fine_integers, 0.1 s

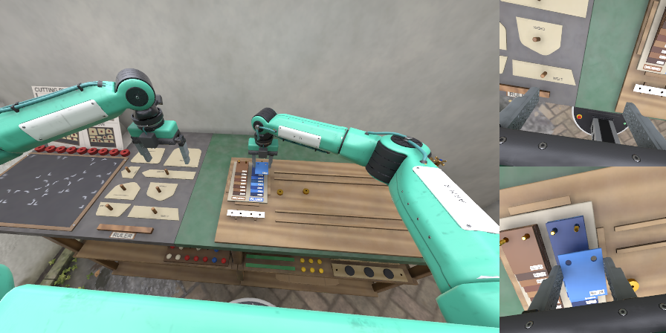R 664 -5 910, -1 -1 -100, 0 -100 1, 53. L 509 287 1073, 0 0 -100, 0 -100 0, 110. Base. Camera 137 8 1449, 69 5 -72, 7 -100 0
66397,-503,91023,31352,68,-123,5328,50909,28656,107274,31412,6,-31,11000,0,0,0

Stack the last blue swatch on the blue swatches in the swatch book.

68244,483,90464,31366,68,45,4228,50891,28616,107292,31417,3,-34,11000,19,24,3
